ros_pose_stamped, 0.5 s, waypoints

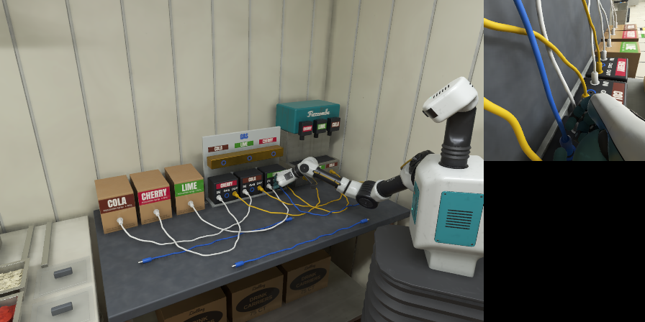R 625 -524 45, 49 -53 -69, 66 75 -11, 16, tips 18 25 106, 17 68 108, 6 44 74, -10 40 66, -22 39 60. Base. Camera 281 941 753, 33 -88 -35, -94 -35 0
pose: {position: {x: 0.6253, y: -0.5243, z: 0.0447}, orientation: {x: 0.304, y: 0.868, z: -0.187, w: 0.346}}
gripper: {position: 0.0155}
thumb: {thumb_x: 0.0184, thumb_y: 0.0254, thumb_z: 0.1058}
index: {index_x: 0.0169, index_y: 0.0682, index_z: 0.1084}
middle: {middle_x: 0.0063, middle_y: 0.0437, middle_z: 0.0740}
ring: {ring_x: -0.0101, ring_y: 0.0399, ring_z: 0.0663}
little: {little_x: -0.0217, little_y: 0.0393, little_z: 0.0595}
base: {forward: 0.0000, left: 0.0000, turn_left: 0.000}

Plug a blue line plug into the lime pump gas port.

pose: {position: {x: 0.6206, y: -0.5174, z: 0.0429}, orientation: {x: 0.304, y: 0.868, z: -0.186, w: 0.346}}
gripper: {position: 0.0123}
thumb: {thumb_x: 0.0174, thumb_y: 0.0296, thumb_z: 0.1067}
index: {index_x: 0.0168, index_y: 0.0656, index_z: 0.1088}
middle: {middle_x: 0.0063, middle_y: 0.0439, middle_z: 0.0734}
ring: {ring_x: -0.0102, ring_y: 0.0402, ring_z: 0.0659}
little: {little_x: -0.0215, little_y: 0.0393, little_z: 0.0596}
base: {forward: -0.0001, left: 0.0000, turn_left: 0.000}
